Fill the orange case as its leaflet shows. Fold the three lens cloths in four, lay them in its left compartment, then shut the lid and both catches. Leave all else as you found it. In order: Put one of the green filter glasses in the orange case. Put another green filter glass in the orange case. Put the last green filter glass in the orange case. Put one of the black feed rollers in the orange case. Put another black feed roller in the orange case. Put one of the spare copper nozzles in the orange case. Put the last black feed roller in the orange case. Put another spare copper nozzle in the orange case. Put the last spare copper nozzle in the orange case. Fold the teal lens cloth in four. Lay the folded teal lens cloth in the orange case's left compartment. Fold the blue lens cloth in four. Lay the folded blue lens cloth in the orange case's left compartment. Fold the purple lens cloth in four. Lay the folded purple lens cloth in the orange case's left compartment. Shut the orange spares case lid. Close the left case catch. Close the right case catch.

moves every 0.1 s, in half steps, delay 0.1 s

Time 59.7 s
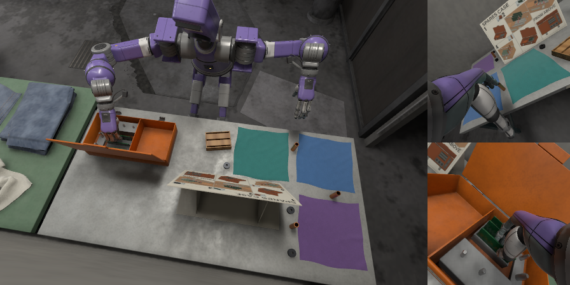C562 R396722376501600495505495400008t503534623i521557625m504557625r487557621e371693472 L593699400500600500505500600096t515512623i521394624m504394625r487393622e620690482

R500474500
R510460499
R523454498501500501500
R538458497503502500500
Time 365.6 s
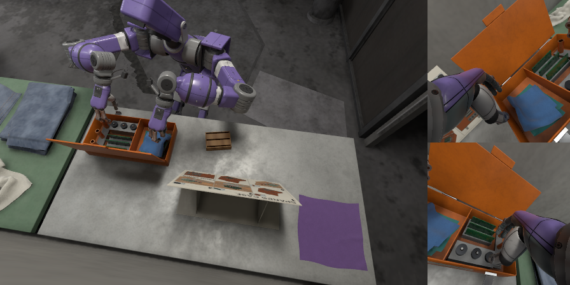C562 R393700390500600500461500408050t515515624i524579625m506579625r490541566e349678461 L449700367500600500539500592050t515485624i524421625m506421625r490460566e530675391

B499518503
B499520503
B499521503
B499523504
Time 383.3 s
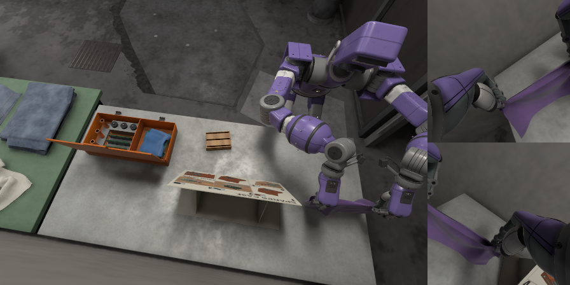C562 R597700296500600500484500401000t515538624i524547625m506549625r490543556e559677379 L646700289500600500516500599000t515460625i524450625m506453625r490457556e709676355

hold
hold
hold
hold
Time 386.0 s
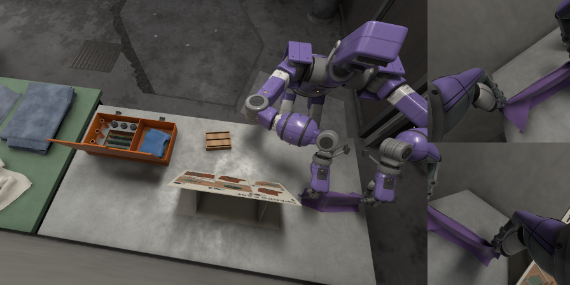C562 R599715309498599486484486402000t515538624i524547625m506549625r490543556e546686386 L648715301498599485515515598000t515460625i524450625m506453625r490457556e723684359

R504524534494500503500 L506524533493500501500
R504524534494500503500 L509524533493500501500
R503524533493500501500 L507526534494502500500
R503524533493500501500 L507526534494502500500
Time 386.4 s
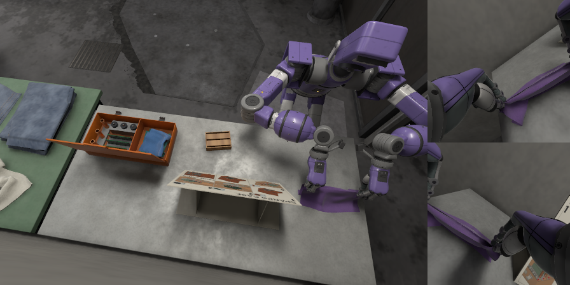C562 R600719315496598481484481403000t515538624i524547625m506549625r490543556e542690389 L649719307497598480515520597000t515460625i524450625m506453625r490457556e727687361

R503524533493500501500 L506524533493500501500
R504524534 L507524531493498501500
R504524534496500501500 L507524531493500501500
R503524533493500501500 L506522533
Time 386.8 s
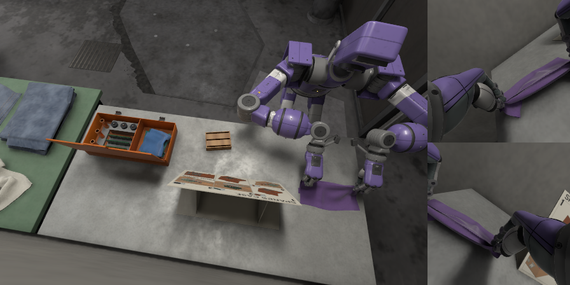C562 R601724322496597475485475404000t515538624i524547625m506549625r490543556e539693392 L650725314496597475515526595000t515460625i524450625m506453625r490457556e731690363

R504524534493500501500 L507522537494500500500
R504520537493500501500 L507520537493500501500e514508509
R503516533494500503500 L506518533493500501500e512508508
R505514528494502503500 L506514527494500500500e507506505
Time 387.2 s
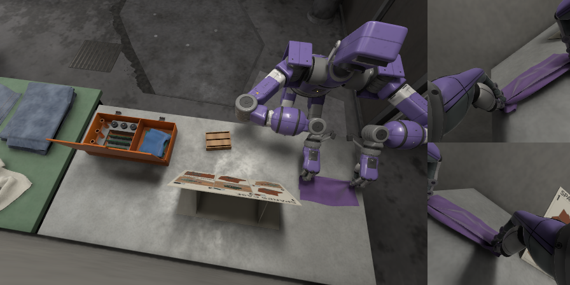C562 R602729329496595470485470406000t515538624i524547625m506549625r490543556e537696395 L651729321495595470515530594000t515460625i524451625m506453625r490457556e733693364

R503512521496502501500 L505510520496500501500
R501508516 L505506514
L502504509
hold
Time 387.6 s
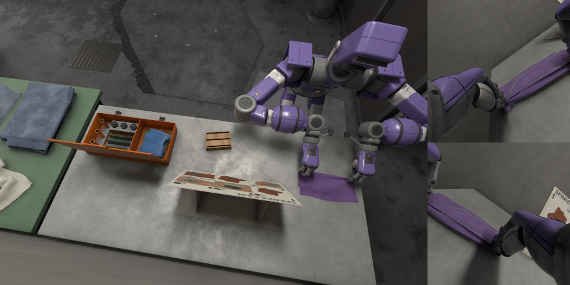C562 R603731334495594467484466407000t515538624i524547625m506549625r490543556e537698396 L652731326494594467515534593000t515460625i524451625m506453625r490457556e735694365

L500502500499500499500
hold
hold
hold
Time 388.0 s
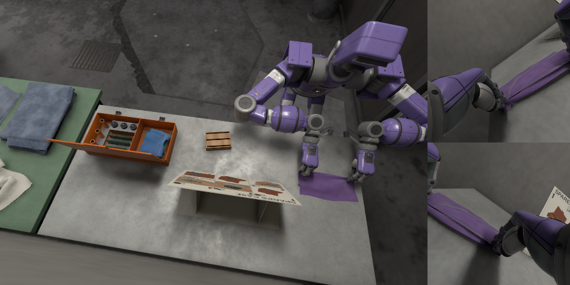C562 R603731334495594467484467407000t515538624i524547625m506549625r490543556e537698396 L652731326495594466515534593000t515460625i524451625m506453625r490457556e734694365

R499494496 L502492496503500500500
R498484491503498500500 L499484490
R496474484 L498474483504500499500
R495466480506500500500 L497466479507500499500
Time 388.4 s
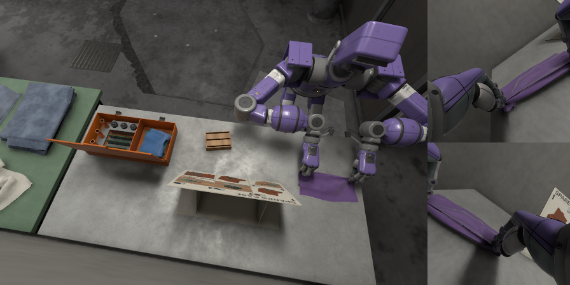C562 R603730333495594468485467407000t515538624i524547625m506549625r490543556e537697395 L652730325494594467515533593000t515460625i524451625m506453625r490457556e734694365

R495458474508500500500 L498456474509500498500
R494450470510500499500 L497452470509500498500
R493448469509500498500 L496450469509500498500e492466494
R493448469509500498500 L496448469510500499500
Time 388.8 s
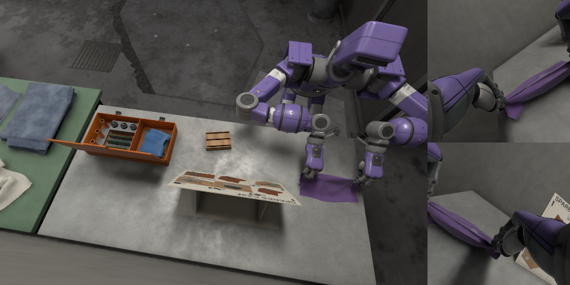C562 R602720328495596473485473405000t515538624i524547625m506549625r490543556e538692394 L651720320496596473515527595000t515460625i524450625m506453625r490457556e733689364

R494450467507498499500 L497448467510500499500
R494452467508498500500 L496452466508500500500
R493454463507500499500 L494454462507500499500
R492456459504500499500 L495458459
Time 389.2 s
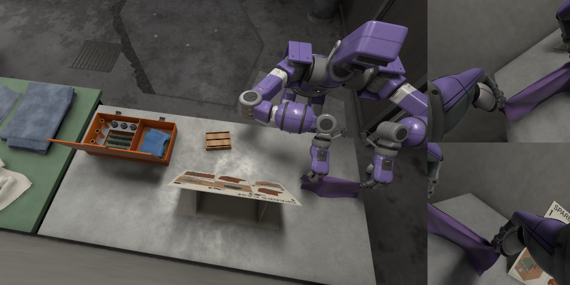C562 R601710321496598479485479403000t515538624i524547625m506549625r490543556e541686391 L650710313496598480515520597000t515460625i524450625m506453625r490457556e729683362

R492462456503500500500 L493462457503500500500
R490464454503500500500 L493464454503500500500
R491470452 L493470452e478480491
R491476449501500499500 L494476449501502499500
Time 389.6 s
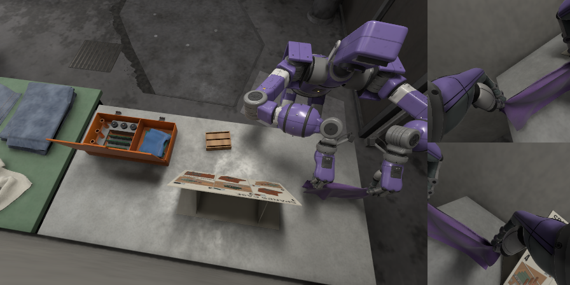C562 R599703312497598482485482403000t515538624i524547625m506549625r490543556e545682388 L648703304497598483515518597000t515460625i524450625m506453625r490457556e724679360

R491486446 L494484446
R489490444 L492492444500500500500
R489496444499500501500 L491498443
R489498444 L492498444
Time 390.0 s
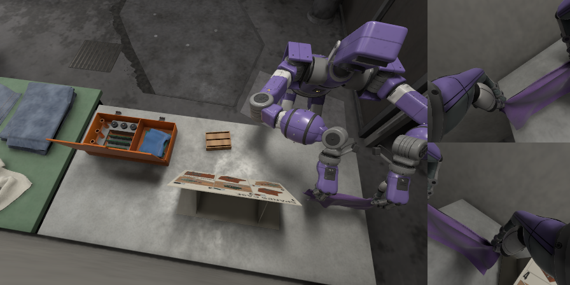C562 R598700301497599483485483403000t515538624i524547625m506549625r490543556e550680384 L647700293498599484515516597000t515460625i524450625m506453625r490457556e718677357

R489500447 L492500447
R490498454 L495500453
R493498466 L496500463
R494498476 L497498476
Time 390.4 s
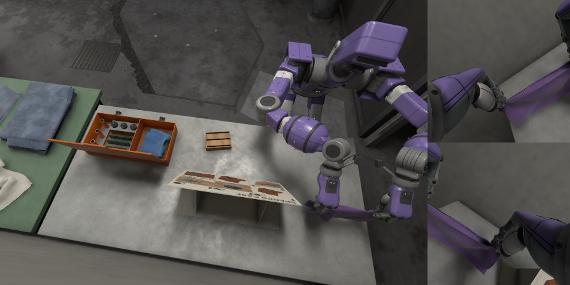C562 R596700291497599483485483403000t515538624i524547625m506549625r490543556e556680380 L645700283497599484516516597000t515460625i524450625m506453625r490457556e711678355

L499498487
R497500494
hold
hold
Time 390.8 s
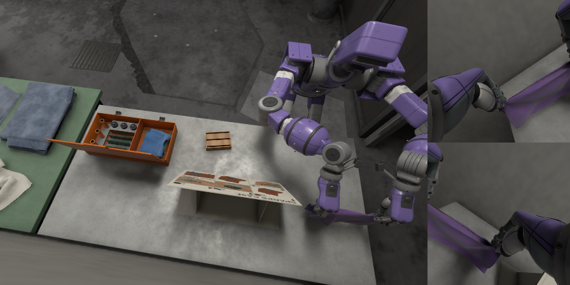C562 R595700288497598483485482403000t515538624i524547625m506549625r490543556e558679379 L644700281497599483516517597000t515460625i524450625m506453625r490457556e709678354

hold
hold
hold
hold
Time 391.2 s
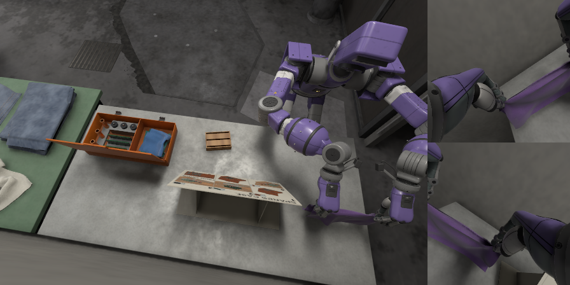C562 R595700288497598483485482403000t515538624i524547625m506549625r490543556e558680379 L644700281497599483516517597000t515460625i524450625m506453625r490457556e709678354

hold
hold
hold
hold
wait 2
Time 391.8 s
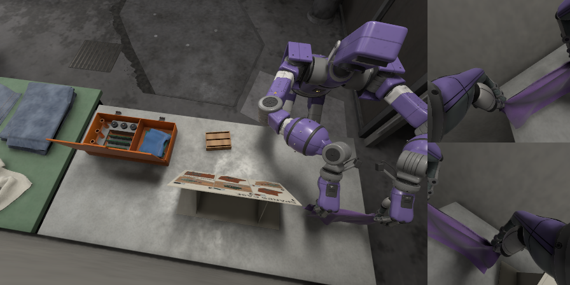C562 R595700288497598483485482403000t515538624i524547625m506549625r490543556e558680379 L645700281497599483516517597000t515460625i524450625m506453625r490457556e709678354

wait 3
R500504503 L503506500
R500512503 L503514503
R500522506 L503522506e510504502
R500528508 L502528509e513508502
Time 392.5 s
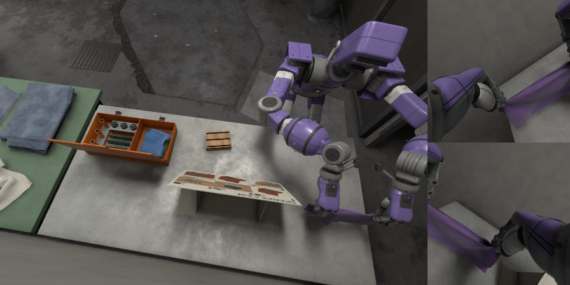C562 R596701289497598482485482403000t515538624i524547625m506549625r490543556e557680379 L645701281497599483516517597000t515460625i524450625m506453625r490457556e710679355

R499534514 L504534513e515514502
R501538518501500499500 L505540517e518520502
R503528524499500499500 L506528524499500501500e525514507
R503526533 L506526533497500500500e531512510
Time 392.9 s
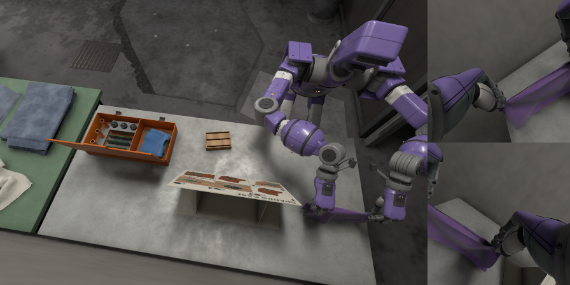C562 R596708291497598482485482403000t515538624i524547625m506549625r490543556e554683381 L645708284497598483515517597000t515460625i524450625m506453625r490457556e713681355

R504516540497500500500 L508516539496500501500
R504514543497500500500 L508516541497500500500
R505512544496500501500 L510512543497500500500
R507512543 L510512543497500500500
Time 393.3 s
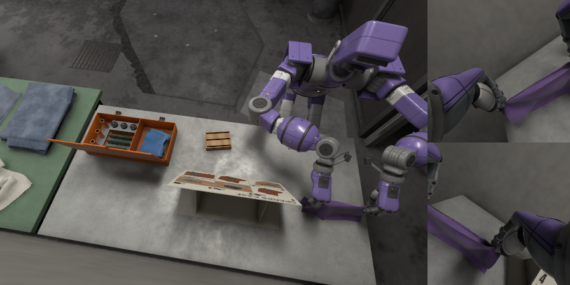C562 R597712299497598480485480403000t515538624i524547625m506549625r490543556e549686384 L646712291497598480515520597000t515460625i524450625m506453625r490457556e719683357

R507512543499500501500 L508512544497500500500
R504510543499500501500 L507510543497502500500
R504510540497500500500 L508508539497500500500
R504508534497500500500 L507508534499500501500
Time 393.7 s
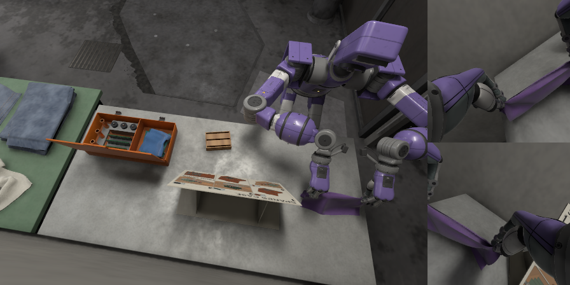C562 R599714308497597478485478404000t515538624i524547625m506549625r490543556e544688388 L648714300497597478516523596000t515460625i524451625m506453625r490457556e724685359

R503508527499500501500 L506508527499500501500
R501504518 L504506519
R500502508 L502502509
R500500503 L503500503
